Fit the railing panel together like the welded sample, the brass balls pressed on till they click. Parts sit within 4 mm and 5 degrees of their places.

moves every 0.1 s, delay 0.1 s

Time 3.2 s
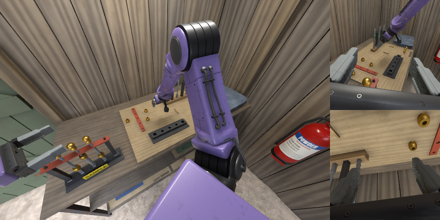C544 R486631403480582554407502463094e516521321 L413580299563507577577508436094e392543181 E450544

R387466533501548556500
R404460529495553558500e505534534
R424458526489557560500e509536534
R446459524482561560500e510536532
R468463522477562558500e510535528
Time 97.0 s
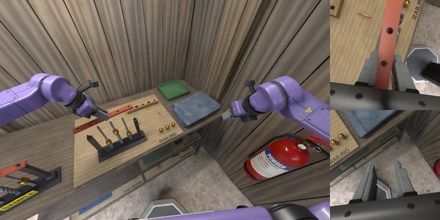C546 R571597331497590542600500508032e632573254 L432602337535590525557500418028e372553250 E495546

L503505498
hold
hold
hold
hold
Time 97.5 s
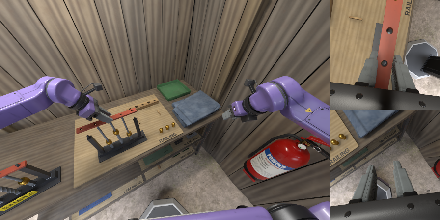C546 R572597331497590542600500508032e632573254 L434604335538590521548500412028e373553251 E495546

hold
L500503499500500501500
L500507499
L500510499
L500511499
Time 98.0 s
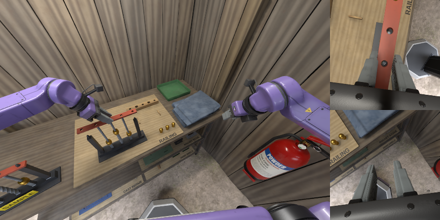C546 R571597331497590542600500508032e632573254 L434606335537590521548500412028e373553251 E495546

L500512499
L500513499
L500516499
L500519499
L500518499
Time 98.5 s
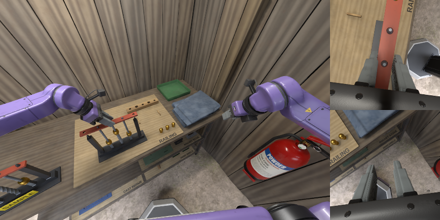C546 R571597331497590542600500508032e632573254 L434612335537590521548500412028e372555251 E495546

L500516499
L500513500
L500512500
L500510500
L500509499
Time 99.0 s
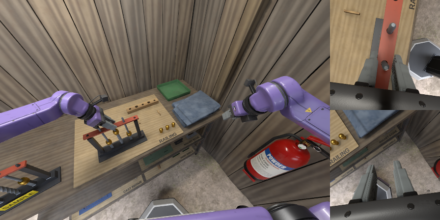C546 R571597331497590542600500508032e632573254 L434619335537590521548500412028e372557252 E495546

hold
hold
hold
hold
hold
L500500500500500501512
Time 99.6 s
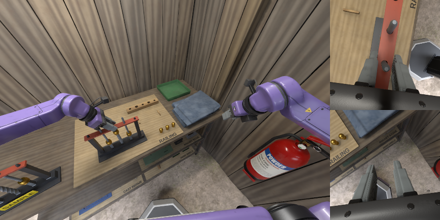C546 R571597331497590542600500508032e632573254 L434621335538590521548500412028e372557252 E495546

hold
hold
hold
L500498500
L500485500499499500500
